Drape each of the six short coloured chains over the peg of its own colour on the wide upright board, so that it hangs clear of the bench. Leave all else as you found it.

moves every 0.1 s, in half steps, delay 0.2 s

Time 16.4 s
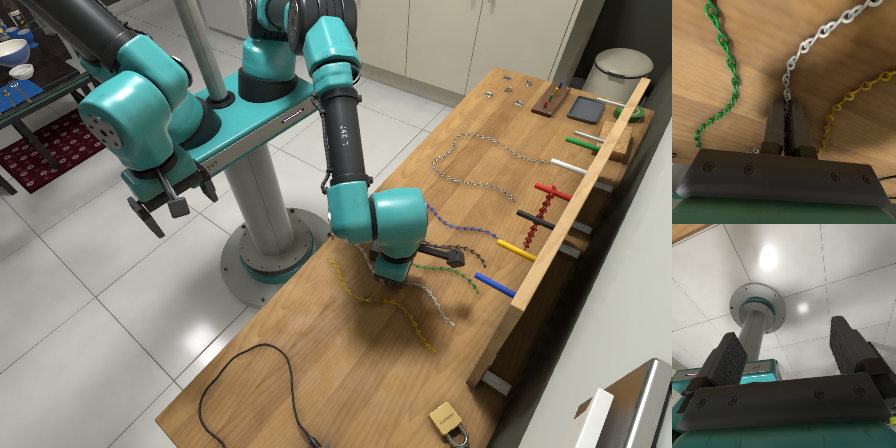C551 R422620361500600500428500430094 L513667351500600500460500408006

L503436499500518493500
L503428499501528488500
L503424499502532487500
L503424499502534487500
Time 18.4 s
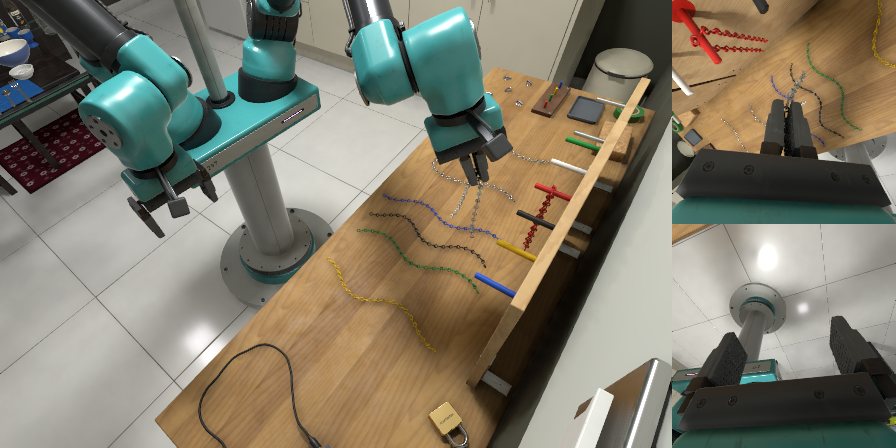C551 R422620361500600500428500430094 L545608362535592481406535494006

L566480524501532488500
L564478524501532488500
L551484521500526490500
L536488515498518492500
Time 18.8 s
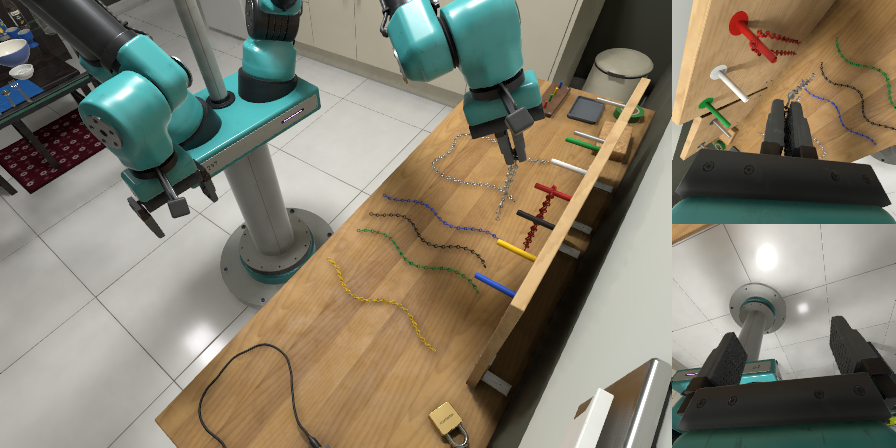C551 R422620361500600500428500430094 L559603367538588473412543517006

L520494506501508496500
L506498502501502498500
hold
hold
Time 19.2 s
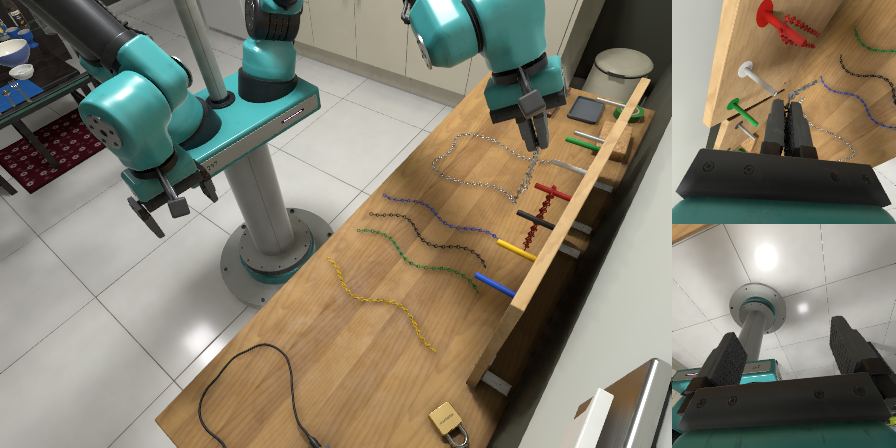C551 R422620361500600500428500430094 L566601370539587469416548527006

hold
L513502487
L527502475
L535504470
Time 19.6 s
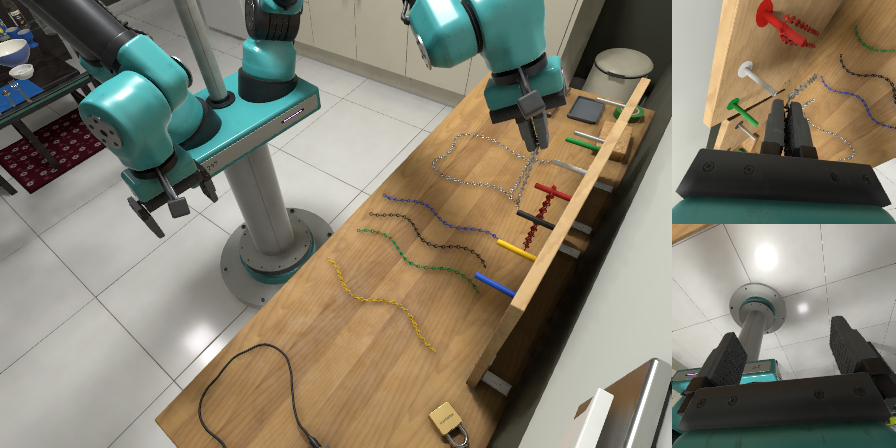C551 R422620361500600500428500430094 L567601369539586469416548527006

L535504473
L529506479
L517504485500502500500
L508502491
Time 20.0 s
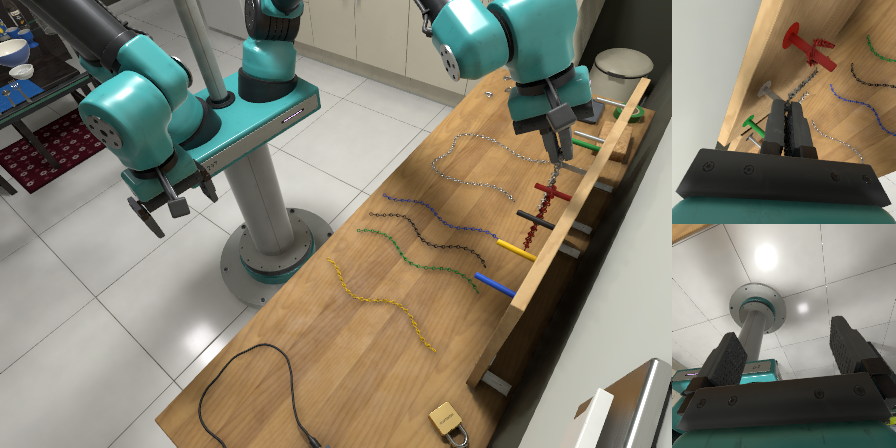C551 R422620361500600500428500430094 L574602363539587469416547527006

hold
hold
hold
L500500500500500500510
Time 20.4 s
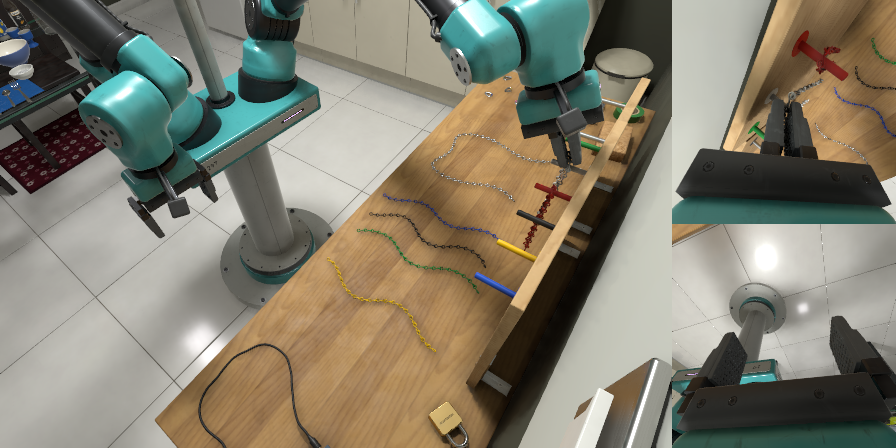C551 R422620361500600500428500430094 L576602362539587469416547528006

hold
hold
hold
hold
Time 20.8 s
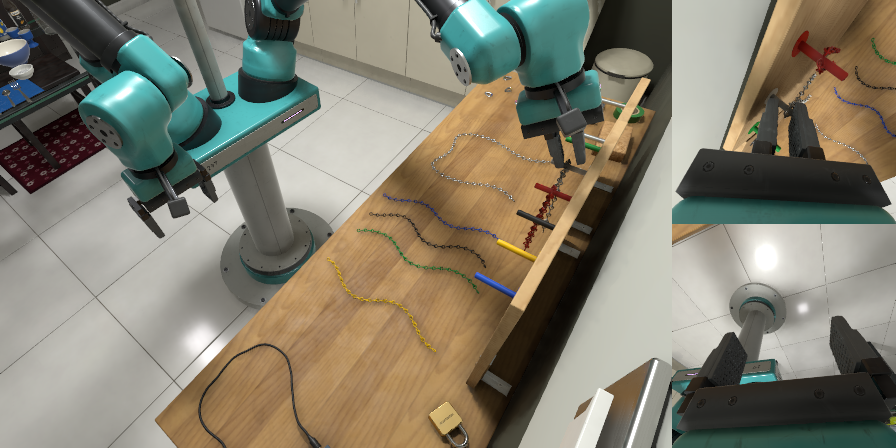C551 R422620361500600500428500430094 L576602362539587469416547528016

hold
hold
L481492514500498500520
L462484527499496502500
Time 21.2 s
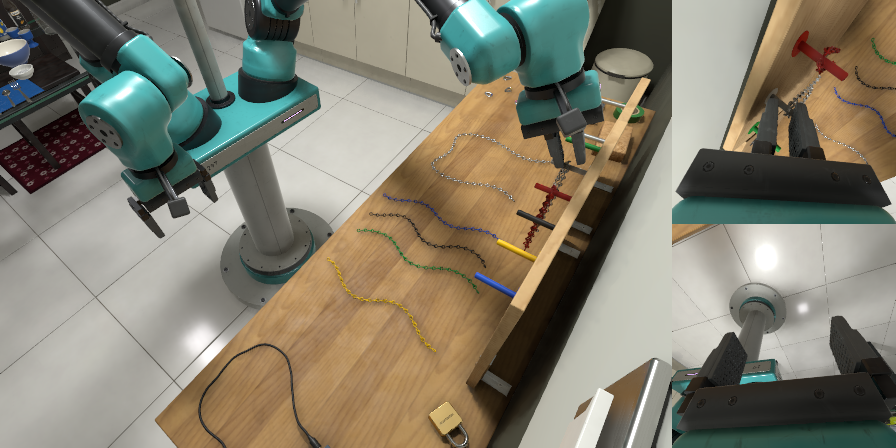C551 R422620361500600500428500430094 L576602362539587469416547528016

L442484535500486507500
L430500535503476514500
L427518522503472517500
L431538509503468517500
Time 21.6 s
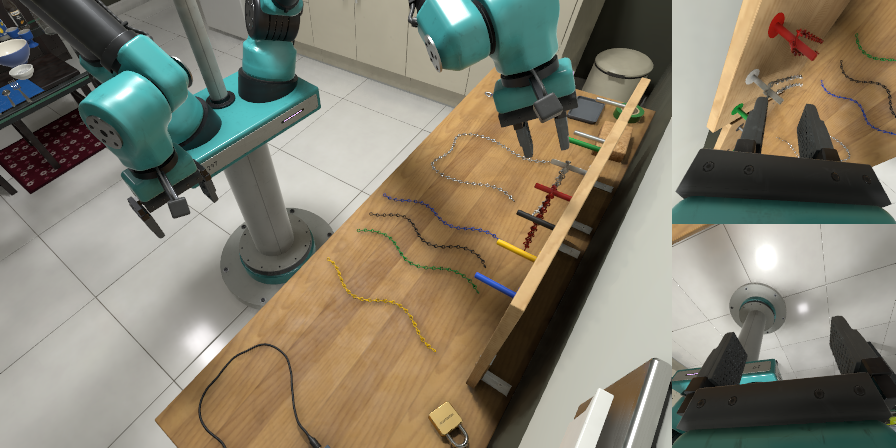C551 R422620361500600500428500430094 L566600368538588472413544521036

L437554496505468518500
L442562489504470519500
L445566484502468518500
L445562484503470517500
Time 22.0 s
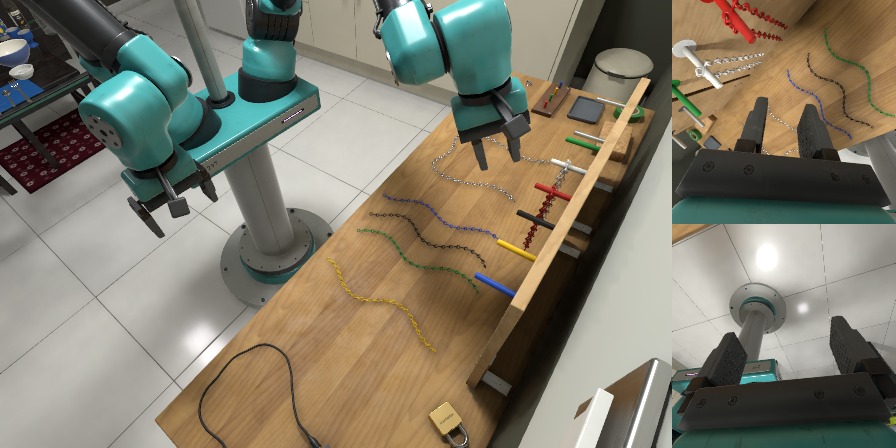C551 R422620361500600500428500430094 L551609369532593482405532501036

L445562484503470517500
L445564484503468517500
L446566483503470517500
L445564484503470517500
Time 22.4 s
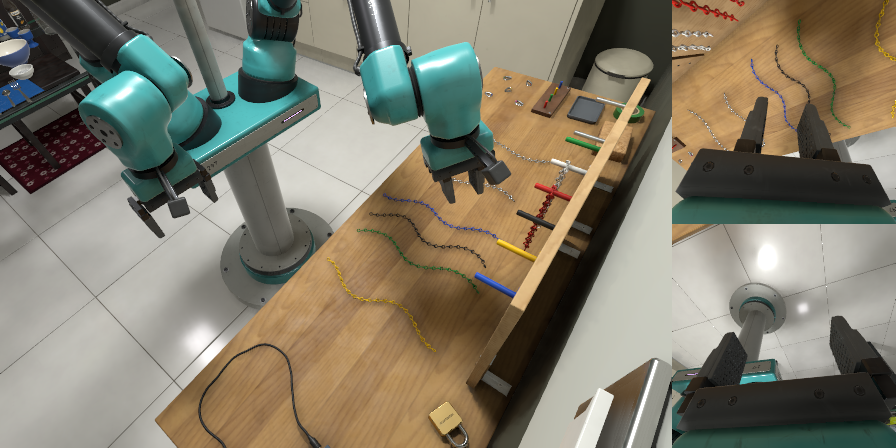C551 R422620361499600500428500430094 L539623366523597490405520478036

L450564485503470517500
L454568486503470517500
L461574490503470517500
L468576493501470516500
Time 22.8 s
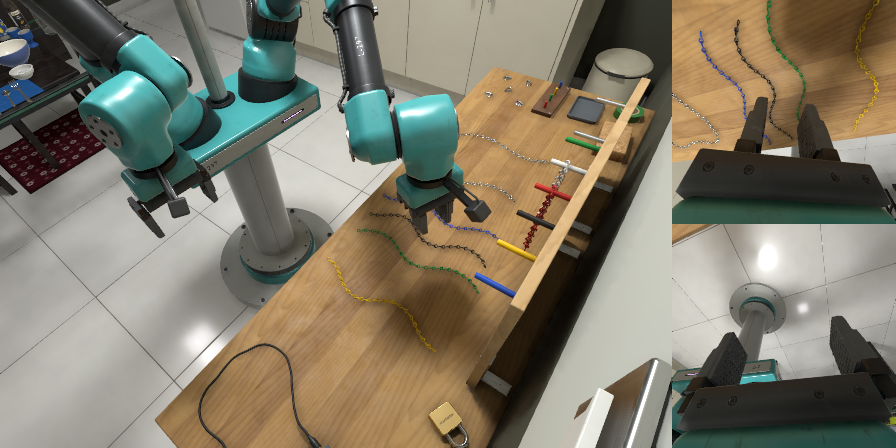C551 R422620361499600500428500430094 L528638362512599496410509457036

L483562496501476513500
L492546497500482510500
L496524499500490507500
L498506499
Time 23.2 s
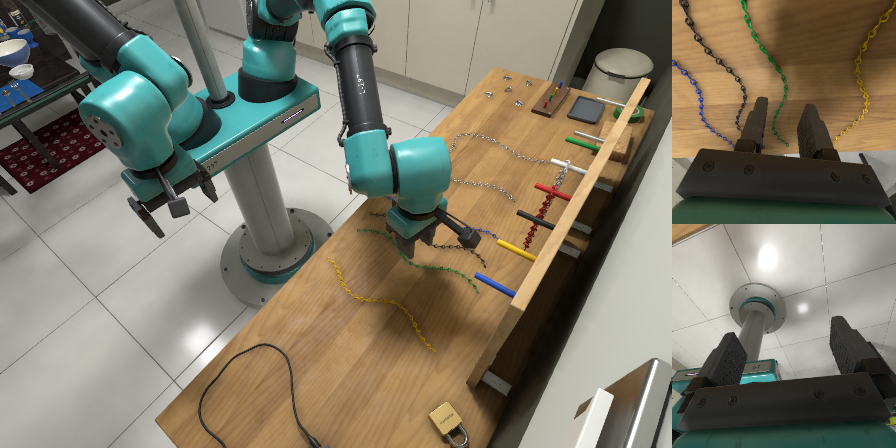C551 R422620361500600500428500430094 L522653361502600499420501439036

hold
hold
L501520503501502498500
L501540506501504498500
L499550504500504500500
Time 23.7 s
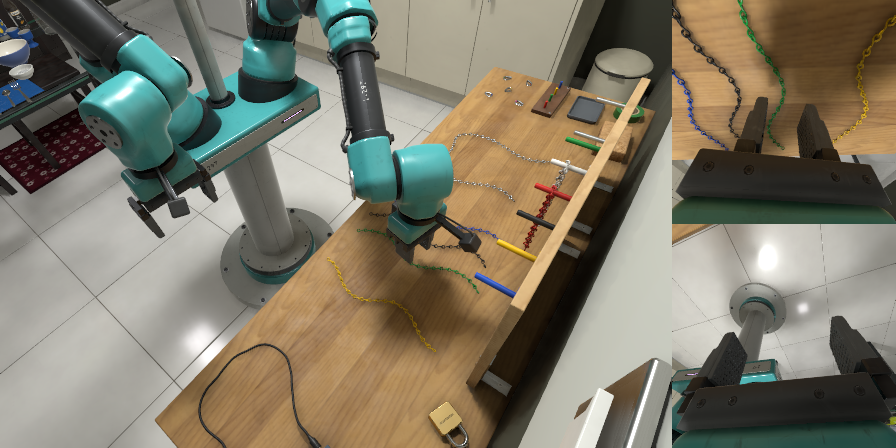C551 R422620361500600500428500430094 L522655361500600499422499437036

L501546503500504500500
L502538501
L500524500
L500512500
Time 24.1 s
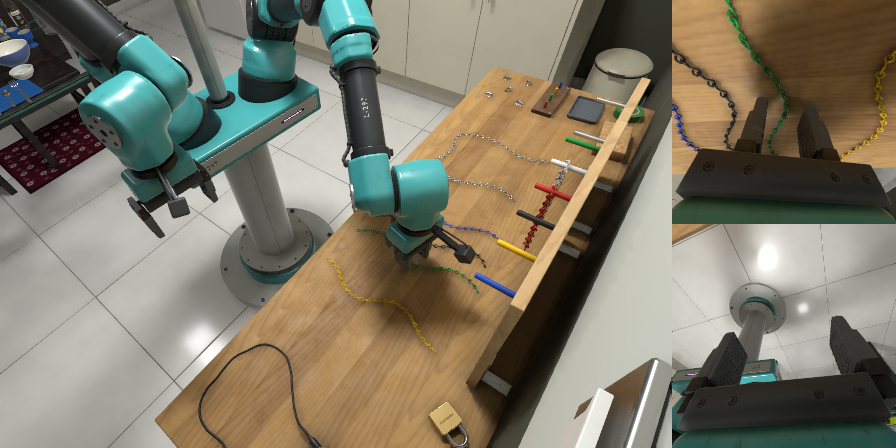C551 R422620361500600500428500430094 L522664361500600500420500440036

hold
hold
L500502500500500500464
hold
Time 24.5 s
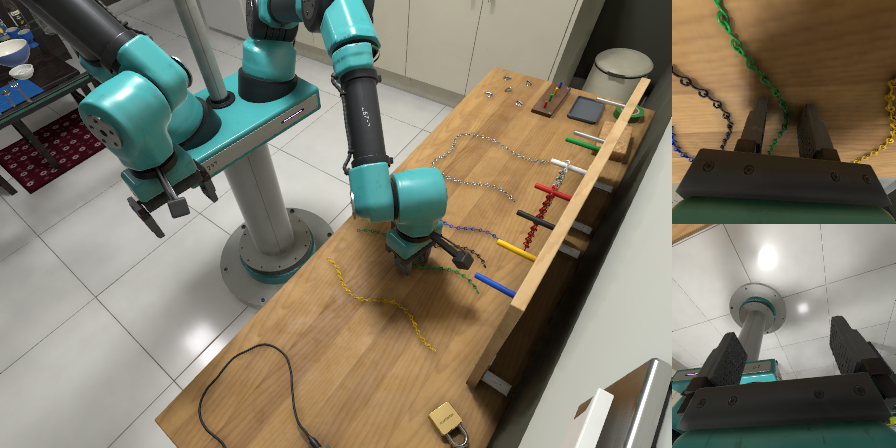C551 R422620361500600500428500430094 L522667361500600500420500440036

hold
hold
hold
hold
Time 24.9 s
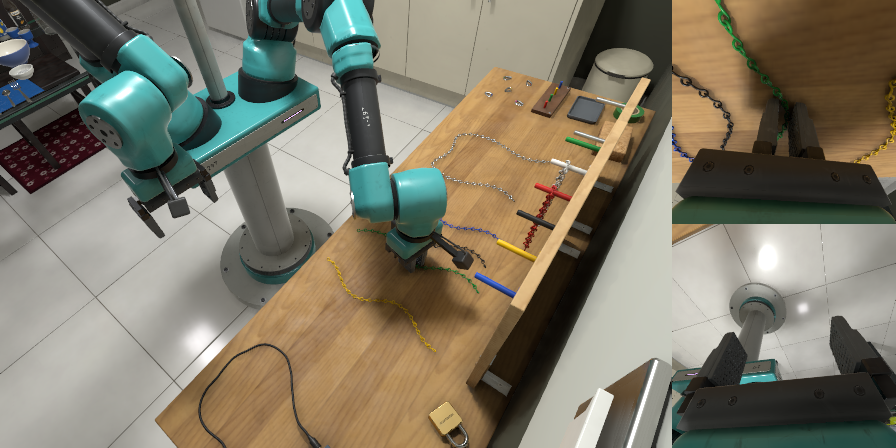C551 R422620361500600500428500430094 L522667361500600500420500440011

hold
L500502500
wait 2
L500476500501504498500
L500446500501510496500
L503416499497518491500
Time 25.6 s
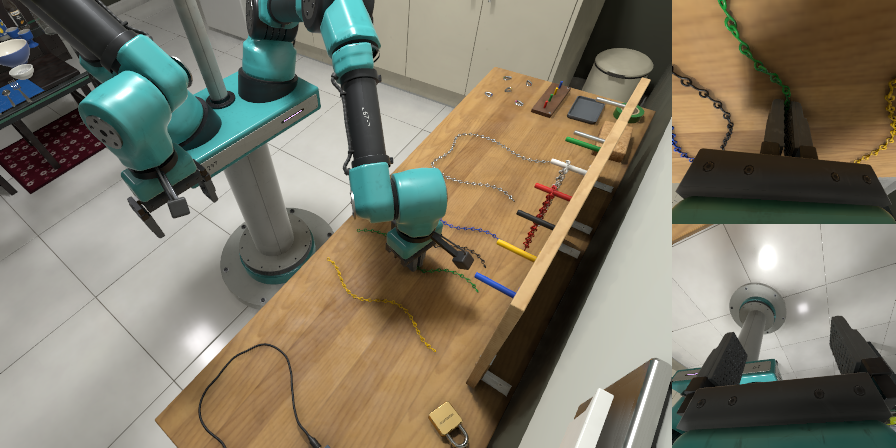C551 R422620361500600500428500430094 L522667361500600500420501440006

L503404499497526486500
L506396499497528483500
L508394498497530483500
L518398505499530484500
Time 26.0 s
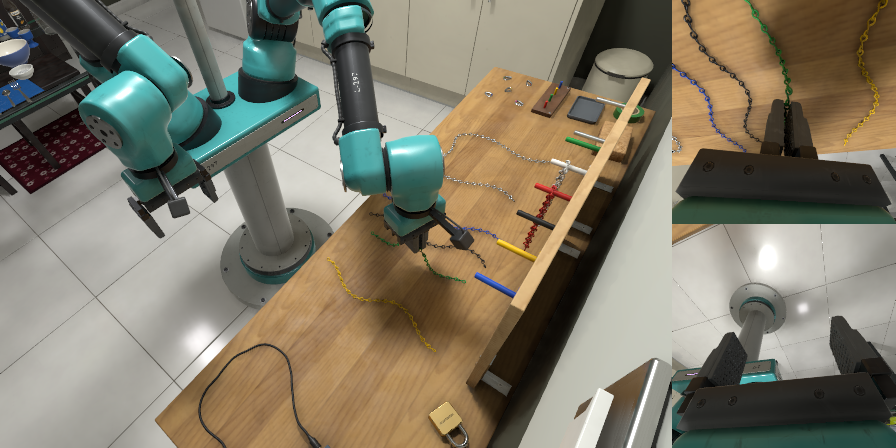C551 R422620361500600500428500430094 L522648361509600498412507453006

L528402509499530484500
L545408516497530483500
L559416521497530483500
L571432527497530483500
